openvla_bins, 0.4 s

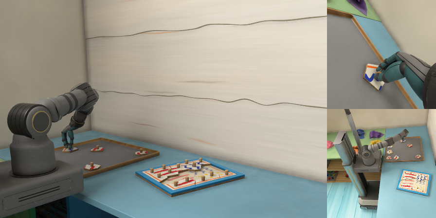R -440 172 1768, 4 99 16, -85 -5 53, 7, tips 14 29 105, 18 49 106, 3 49 106. Base. Camera 1228, -3 -99 -16

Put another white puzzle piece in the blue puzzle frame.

128 128 128 128 128 128 0 127 132 127 128 126 127 128 126 127 128 128 128
